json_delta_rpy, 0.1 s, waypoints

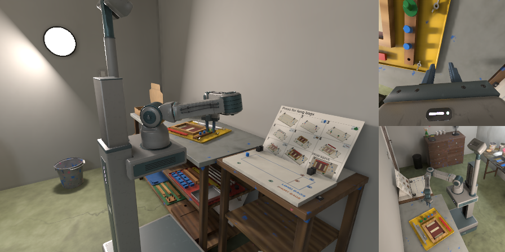R 494 73 84, 5 2 -100, 50 -87 1, 33. Base. Camera -377 -947 522, 54 79 -29, 82 -57 -1

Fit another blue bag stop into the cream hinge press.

{"arm": {"position": {"x": 0.2, "y": 84.9, "z": -3.6}, "rotation": {"roll": -1.5, "pitch": 2.7, "yaw": 0.5}}}
